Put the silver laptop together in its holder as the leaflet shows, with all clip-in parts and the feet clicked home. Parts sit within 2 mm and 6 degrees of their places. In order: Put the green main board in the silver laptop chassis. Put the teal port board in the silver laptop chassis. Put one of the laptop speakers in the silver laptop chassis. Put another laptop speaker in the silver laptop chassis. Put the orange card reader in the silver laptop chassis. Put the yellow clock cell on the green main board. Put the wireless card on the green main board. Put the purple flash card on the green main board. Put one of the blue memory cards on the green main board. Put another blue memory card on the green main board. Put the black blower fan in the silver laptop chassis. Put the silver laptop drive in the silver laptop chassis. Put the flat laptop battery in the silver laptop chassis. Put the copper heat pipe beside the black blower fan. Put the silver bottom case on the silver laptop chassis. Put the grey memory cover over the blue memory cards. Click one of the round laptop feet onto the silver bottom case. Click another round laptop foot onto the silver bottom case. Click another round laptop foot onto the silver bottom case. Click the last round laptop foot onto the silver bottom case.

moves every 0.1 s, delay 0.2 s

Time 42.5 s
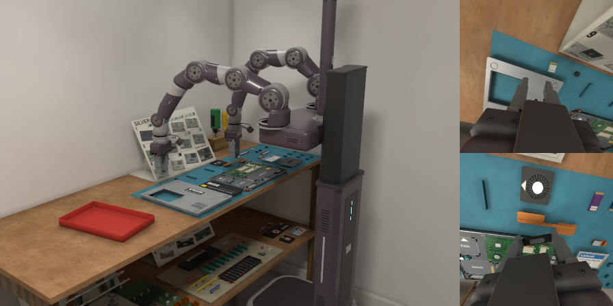C517 R505681823500600501533500594059e536562811 L427677751500600500547500588034e470566737

R515500440499508500500
R515500440499508500500
R515500441499508500500
R515499441499508500500
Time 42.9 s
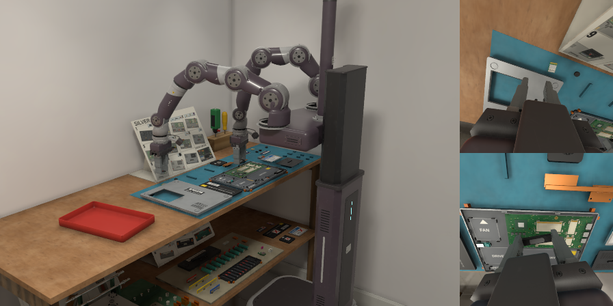C517 R511681798500600501544499590059e535559795 L427677751500600500547500588034e470566737

R515499442499508500500
R515500442499507500500
R514501445499507500500
R512506454499506500500
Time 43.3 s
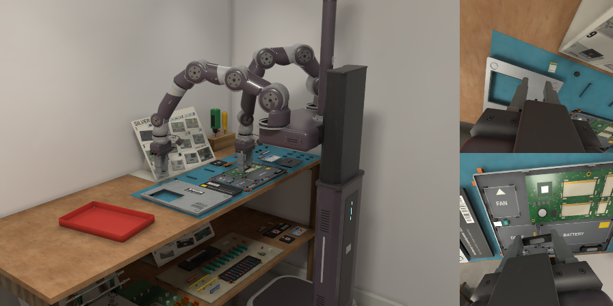C517 R517681774500600501554499584059e538557777 L427677751500600500547500588034e470566737

R509511466499505500500
R506514481
R503514493
R502512499
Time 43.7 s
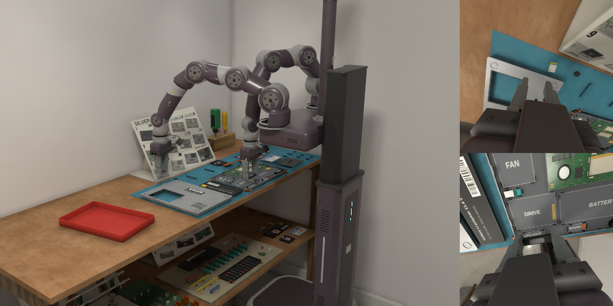C517 R521684755500600501561500580059e541560763 L427677751500600500547500588034e470566737

R501508500
hold
R501501500
hold
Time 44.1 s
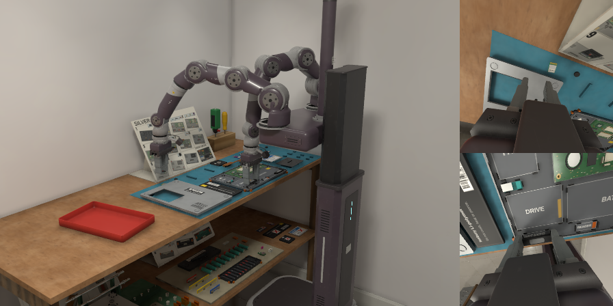C517 R522689753500600500561500579059e540564761 L427677751500600500547500588034e470566737

hold
R501502500
R501505499
R501505499
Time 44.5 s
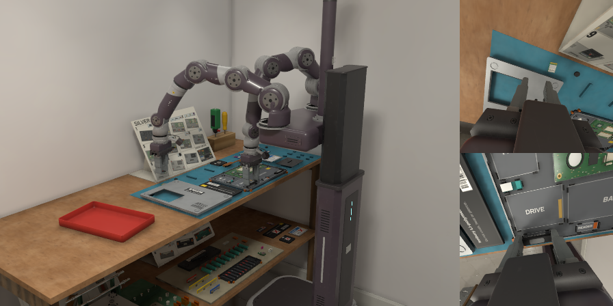C517 R522689753500600500561500579059e539565761 L427677751500600500547500588034e470566737

R501504500
hold
R502502500
R501503500
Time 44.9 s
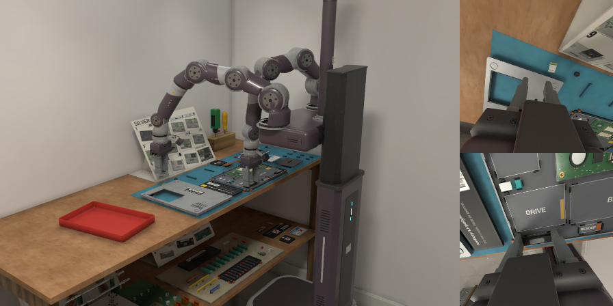C517 R521691753500600500561500579059e539567761 L427677751500600500547500588034e470566737

R501504500
hold
hold
R501501500
